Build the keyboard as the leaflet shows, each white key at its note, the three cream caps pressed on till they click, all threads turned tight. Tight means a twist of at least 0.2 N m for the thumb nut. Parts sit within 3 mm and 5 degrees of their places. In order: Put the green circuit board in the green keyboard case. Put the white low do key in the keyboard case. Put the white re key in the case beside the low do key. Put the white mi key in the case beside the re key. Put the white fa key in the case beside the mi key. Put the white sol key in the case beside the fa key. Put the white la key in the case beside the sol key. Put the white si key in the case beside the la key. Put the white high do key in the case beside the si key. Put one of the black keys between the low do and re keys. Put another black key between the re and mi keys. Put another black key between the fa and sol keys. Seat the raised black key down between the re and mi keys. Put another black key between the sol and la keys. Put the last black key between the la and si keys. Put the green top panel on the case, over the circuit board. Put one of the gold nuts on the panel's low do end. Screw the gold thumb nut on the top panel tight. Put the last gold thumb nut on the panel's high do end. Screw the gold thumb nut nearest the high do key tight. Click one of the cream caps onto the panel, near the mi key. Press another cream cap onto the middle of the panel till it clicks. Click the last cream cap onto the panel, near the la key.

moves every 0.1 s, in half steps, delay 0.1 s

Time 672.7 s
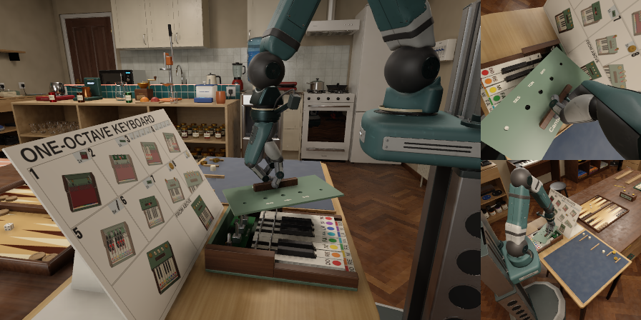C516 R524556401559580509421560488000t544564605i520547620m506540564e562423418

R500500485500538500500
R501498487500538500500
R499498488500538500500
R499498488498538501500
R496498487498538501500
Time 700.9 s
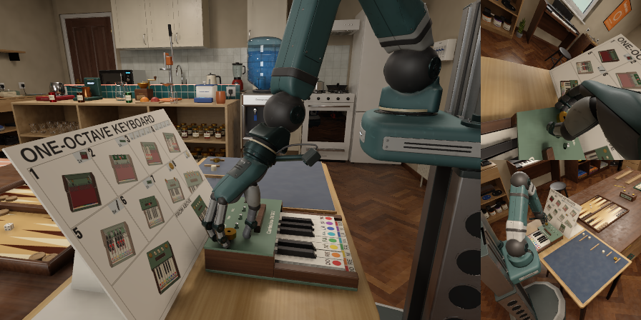C516 R500568364500600500414500448032t518525624i524571625m506574626e553435400

R490502530499508498500
R487502527499508498500t499499500i500499500m500493498
R478500519i499495500
R470500504502504499500m500498499
R468500490500500500500i499494499m500501500
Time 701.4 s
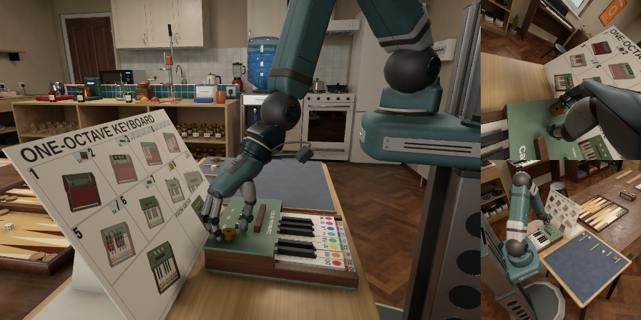C516 R497568369500600500412500453035t515523624i524575626m506570625e552435403

R473500479500498500500i500499500
R490500474500496500500
R505500476500494500500i500501500
R511498474500494500500i500501500
R513498473498494501500t506505500
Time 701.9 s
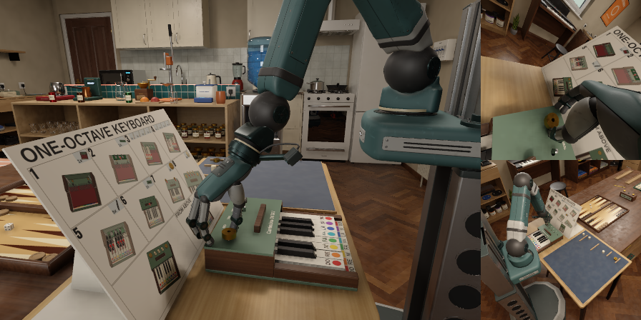C516 R493568365501600500413501451037t510519624i524570625m506571625e550437401

R522498483499496502500t507507500
R529500498498496501500t507510499
R531500514500500500500t504508499
R526500524t500501500
R510500526500504500500t498498500
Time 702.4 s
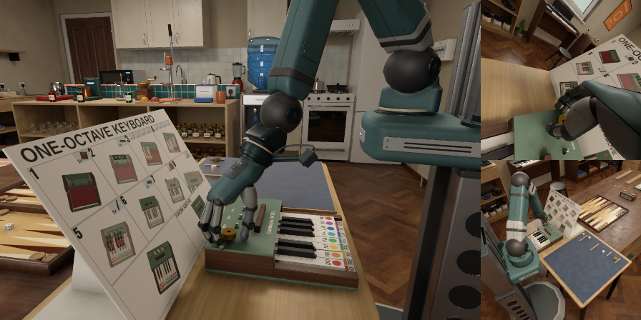C516 R499568363500600500414500448031t518525624i524571625m506571625e553436400

R498500528500506500500
R489500528499508498500t498498500m500494499
R487500527501508498500m500493499
R478502519i499496499m500494499
R471502506i499494499
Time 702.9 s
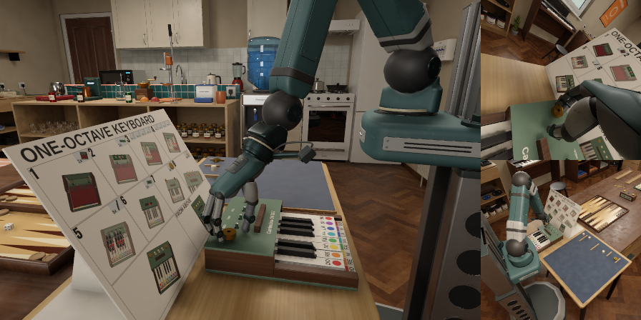C516 R498568368500600500412500452036t515523624i525576626m507572625e552435403

R468500490i499494499m500501500
R473498479i500498500
R490500474498496501500i500501500
R505500474499494502500m500501500
R511500474501494502500
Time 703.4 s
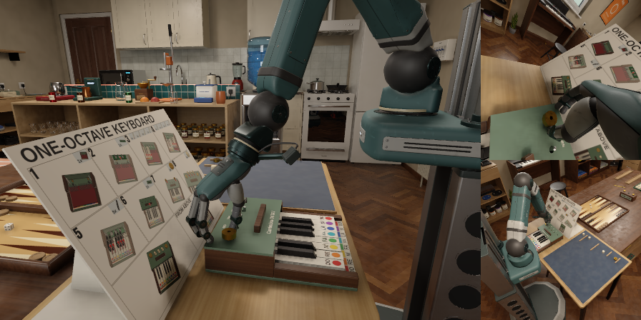C516 R492568366501600500412501452035t512520624i524570625m507571625e550437402

R516500475500494500500t506505500
R522500483500496500500t508508500
R529498498t507509500
R531498514t504507499
R526500524t499501500
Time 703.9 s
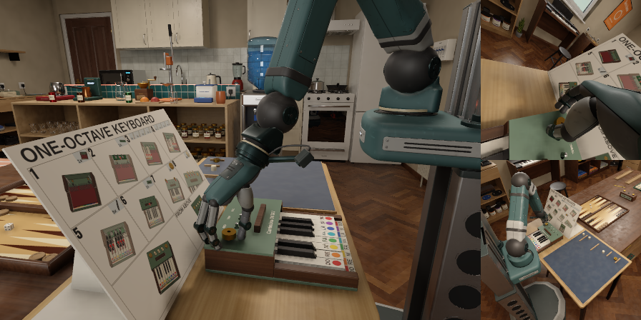C516 R497568362501600500414501448033t517523624i524571625m507571625e552436400

R510500526500504500500t498498500
R495502526500506500500t497497500
R489500528500506500500m499494499
R487500527500506500500t499499500m499493499
R478500519500506500500i499496500m499494499
